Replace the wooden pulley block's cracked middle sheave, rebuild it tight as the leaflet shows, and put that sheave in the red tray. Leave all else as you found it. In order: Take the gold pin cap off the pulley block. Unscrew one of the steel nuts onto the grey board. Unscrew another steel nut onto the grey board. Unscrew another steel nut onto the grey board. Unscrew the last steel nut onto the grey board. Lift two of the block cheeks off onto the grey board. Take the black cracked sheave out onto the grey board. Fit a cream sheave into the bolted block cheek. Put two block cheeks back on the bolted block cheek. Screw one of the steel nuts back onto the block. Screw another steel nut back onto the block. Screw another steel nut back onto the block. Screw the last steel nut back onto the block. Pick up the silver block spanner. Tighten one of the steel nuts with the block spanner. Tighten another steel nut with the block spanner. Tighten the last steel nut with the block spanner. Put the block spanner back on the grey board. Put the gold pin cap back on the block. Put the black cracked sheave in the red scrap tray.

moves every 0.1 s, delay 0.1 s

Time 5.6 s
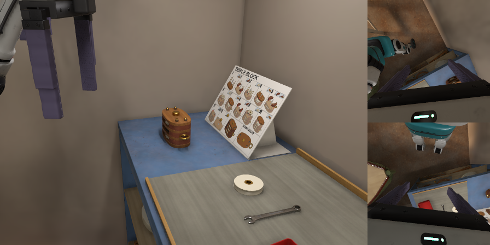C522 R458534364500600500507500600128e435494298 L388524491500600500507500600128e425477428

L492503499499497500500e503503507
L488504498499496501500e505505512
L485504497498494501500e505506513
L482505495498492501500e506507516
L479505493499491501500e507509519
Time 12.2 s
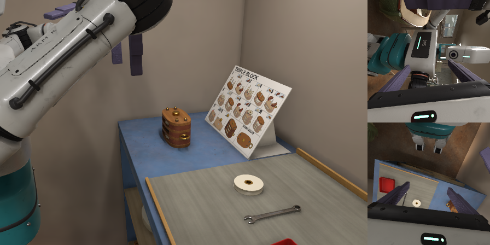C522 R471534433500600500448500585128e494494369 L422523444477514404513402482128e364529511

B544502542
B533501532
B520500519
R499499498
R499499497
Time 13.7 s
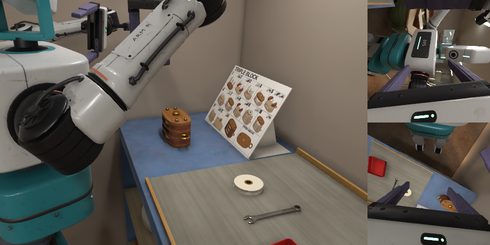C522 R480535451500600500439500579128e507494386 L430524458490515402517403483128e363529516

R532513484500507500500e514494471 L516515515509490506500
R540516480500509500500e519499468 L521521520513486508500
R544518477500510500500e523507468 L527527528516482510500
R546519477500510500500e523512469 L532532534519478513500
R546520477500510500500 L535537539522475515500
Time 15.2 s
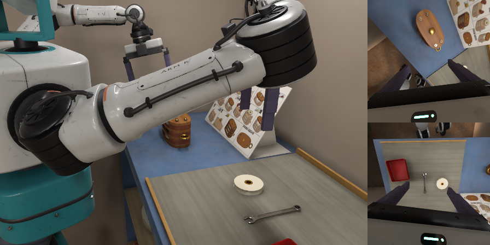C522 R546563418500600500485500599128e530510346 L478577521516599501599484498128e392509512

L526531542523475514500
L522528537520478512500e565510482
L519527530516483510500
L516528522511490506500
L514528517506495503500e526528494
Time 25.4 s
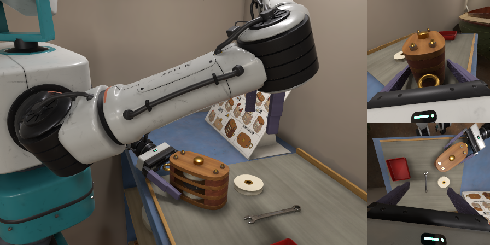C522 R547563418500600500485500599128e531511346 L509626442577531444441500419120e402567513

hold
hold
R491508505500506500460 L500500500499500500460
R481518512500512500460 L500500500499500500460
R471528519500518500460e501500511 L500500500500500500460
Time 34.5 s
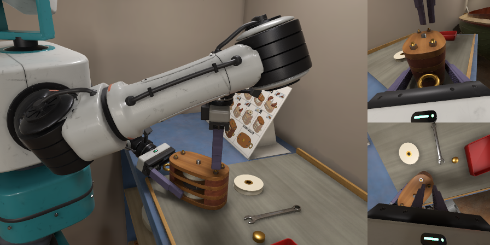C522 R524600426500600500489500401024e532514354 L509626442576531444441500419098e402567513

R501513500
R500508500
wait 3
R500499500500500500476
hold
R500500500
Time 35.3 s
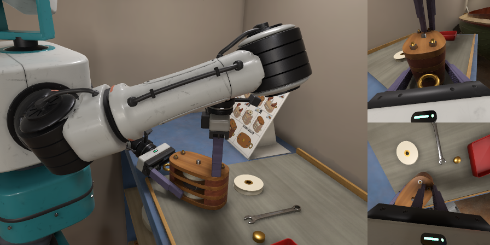C522 R524604426500600500489500401024e532515354 L509626442576531444441500419098e402567513

hold
hold
hold
R500500501500488500500
R500500501500466500500
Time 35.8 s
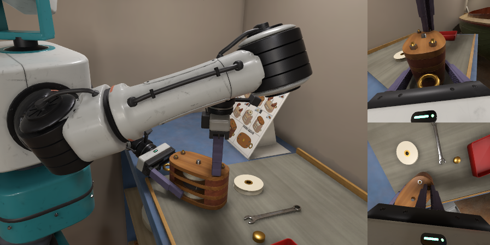C522 R524604426500600500492500400012e532516354 L509626442577531444441500419098e402567513

R500500501500451500500
R500500500500447500500
R500500500500447500500e501504498
R500500500500447500500
R500500500500446500500
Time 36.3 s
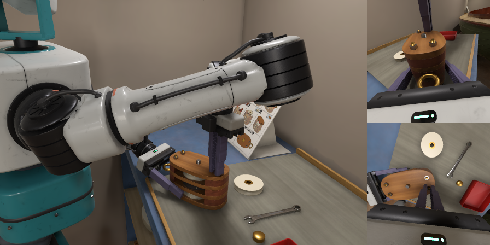C522 R524604426500600500574500433012e533519354 L509626442577531444441500419098e402567513

R500500500500446500500
R500500500500447500500e502505497
R500500499500447500500
R501500499500446500500
R501500499500446500500e501504499
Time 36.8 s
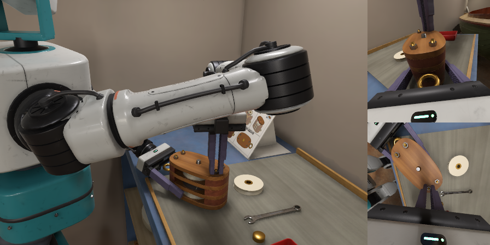C522 R524604426500600500596500528012e534523353 L509626442577531444441500419098e402567513

R501500500500447500500
R501500500500447500500
R501500500500447500500
R501500500500447500500e500501501
R501500500500446500500
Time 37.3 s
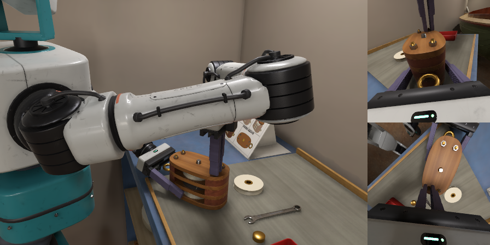C522 R524604426500600500527500596012e535525352 L509626442577531444441500419098e402567513

R501500500500446500500
R501500500500447499500
R501500501500447499500
R501500501500446500500e500501501
R501500501500446500500
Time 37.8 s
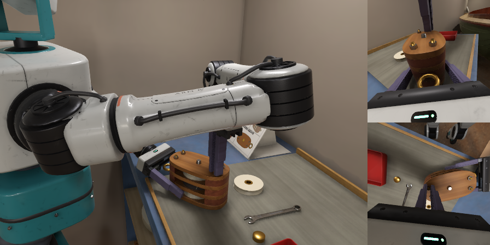C522 R524604426500600500432500573012e535527352 L509626442577531444441500419098e402567513

R501500501501459500500
R501500501501481500500
hold
hold
R500500501500500500514
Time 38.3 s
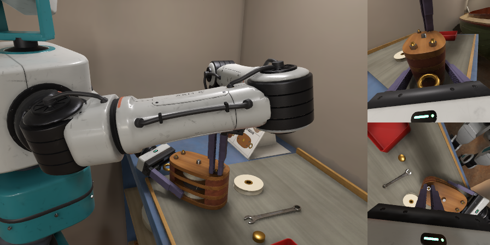C522 R524604426500600500406500534012e536528352 L509626442577531444441500419098e402567513

R500500501500500500510
hold
hold
hold
hold
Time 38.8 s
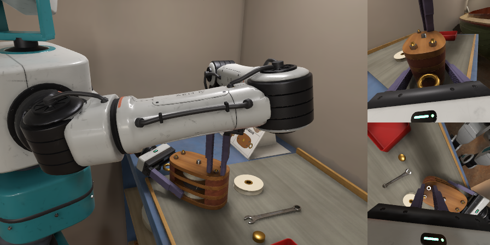C522 R524604426500600500406500534022e536528352 L509626442577531444441500419098e402567513

R500500500500504500500
R500500500500524500500
R500500500500546500500
R500500500500556500500e499494500
R499500500500557500500
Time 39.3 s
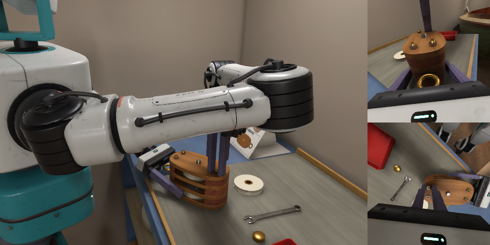C522 R524604426500600500439500580022e535527352 L509626442577531444441500419098e402567513

R499499500500557500500
R500500500500558500500
R500500500500558500500e499495500
R500500500500557500500
R500499500500557500500
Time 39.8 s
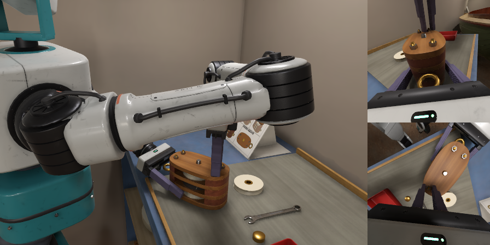C522 R524604426500600500542500591022e535525352 L509626442577531444441500419098e402567513

R500499500500558500500e498492502
R500500500500558500500
R500500500500557500500
R500500500500557500500
R500500500500557500500e498492501
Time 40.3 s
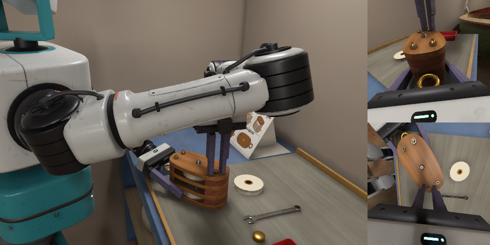C522 R524604426500600500600500504022e534522353 L509626442577531444441500419098e402567513

R499500500500557500500
R500499500500557499500
R500500499500558500500
R500500500500558500500e497491501
R500500500500557500500
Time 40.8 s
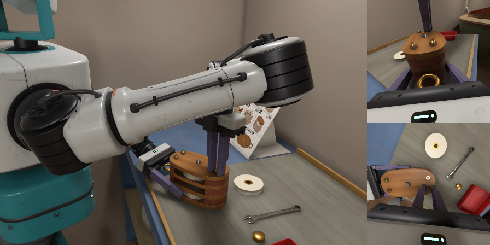C522 R524604426500600500549500413022e533518354 L509626442577531444441500419098e402567513

R500499500500557500500
R499500499500557500500
R500500500500557500500
R500500501500558500500e496489504
R500500500500554500500
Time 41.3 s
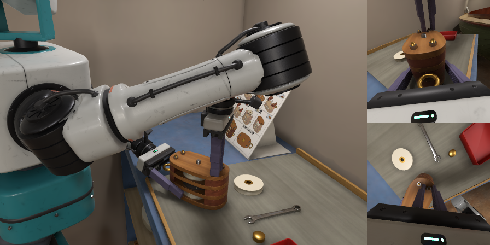C522 R524604426500600500446500416022e531513355 L509626442577531444441500419098e402567513

R500499500500533500500
hold
R500500500500502500500
hold
hold
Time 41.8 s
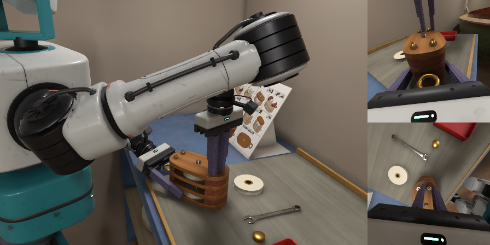C522 R524604426500600500423500436022e531512355 L509626442577531444441500419098e402567513

R500500499500499500478
hold
R500500500
hold
hold
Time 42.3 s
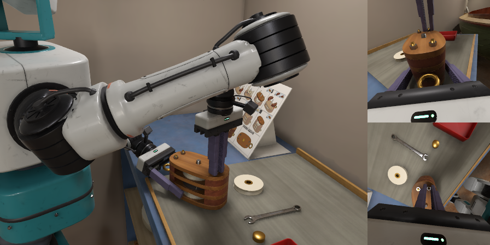C522 R524604426500600500424500435012e531512355 L509626442577531444441500419098e402567513

hold
R500500501500496500500
R500500501500476500500
R500500501500454500500
R500500501500444500500
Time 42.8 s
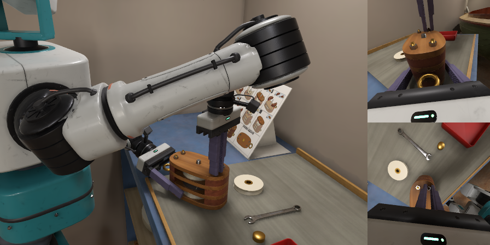C522 R524604426500600500451500413012e532514355 L509626442577531444441500419098e402567513

R500500501500443500500
R500500500501443500500e502506498
R500500500501443500500
R500500500500443500500
R500500500500442500500
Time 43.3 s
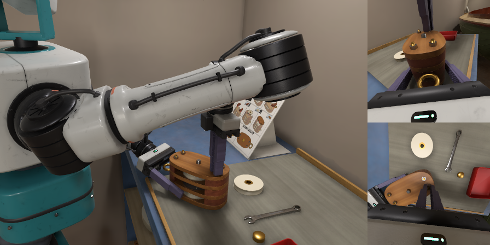C522 R524604426500600500555500416012e533518354 L509626442577531444441500419098e402567513

R500500500500442500500
R500500500500443500500e501504499
R500500500500443500500
R500500500500443500500
R500500500500443500500
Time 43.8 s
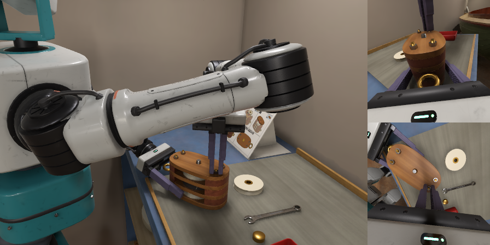C522 R524604426500600500600500510012e534522353 L509626442577531444441500419098e402567513

R501500500500442500500e501504499
R501500500500442500500
R501500500500443500500
R501500500500443500500
R501500500500443500500e501504499
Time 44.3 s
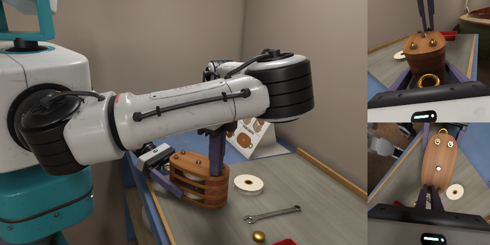C522 R524604426500600500527500596012e535525352 L509626442577531444441500419098e402567513

R501500500500443500500
R501500500500442500500
R501500500500442500500e500502502
R501500500500443499500
R501500501500443499500
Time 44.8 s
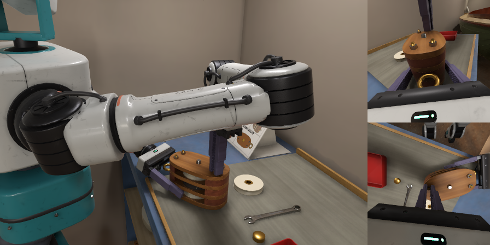C522 R524604426500600500435500576012e535527352 L509626442577531444441500419098e402567513

R501500501500447500500
R500500501500467500500
R500500501500488499500
hold
hold
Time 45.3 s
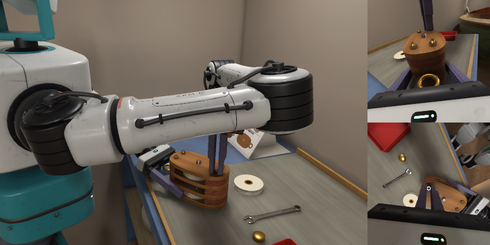C522 R524604426500600500406500533012e536528352 L509626442577531444441500419098e402567513

R500500501501500500514
R500500501501500500510
hold
hold
R500500500
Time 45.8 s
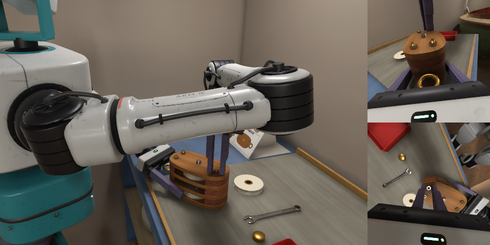C522 R524604426500600500406500533022e536529352 L509626442577531444441500419098e402567513

hold
R500500499500513500500
R500500500500537500500e499495501
R500500500500552500500
R499499500500557500500
R499499500500558500500e499494501
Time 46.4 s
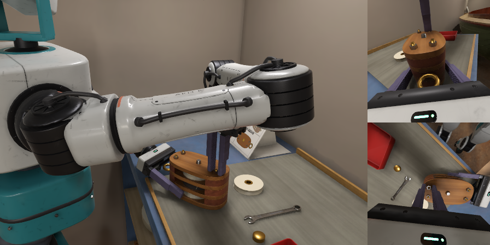C522 R524604426500600500448500586022e535527352 L509626442577531444441500419098e402567513

R500500500500557500500
R500500500500557500500
R500500499500557501500e499495500
R500500500500558500500
R500500500500558500500
